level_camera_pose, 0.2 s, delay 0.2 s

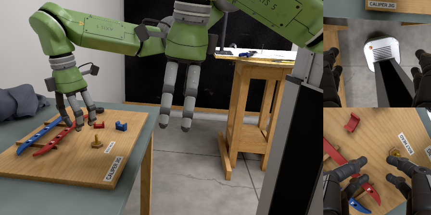R -210 274 602, 16 99 3, 72 -10 -69, 32, tips 18 -24 147, 18 24 147, -18 24 147, -18 -24 147. L 36 154 437, -8 99 9, 10 -9 99, 126, tips 18 74 147, 18 -74 147, -18 -74 147, -18 74 147. Base. Camera 349, 1 35 94, 100 -4 0
R447569400516599503572490431032t500500500i500500500m500500500r500500500 L509539359492599509510491599126t500500500i500500500m500500500r500500500 B500500500

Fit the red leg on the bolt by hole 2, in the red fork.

R437570409502600500598498482032 L509539359492599509510492599126
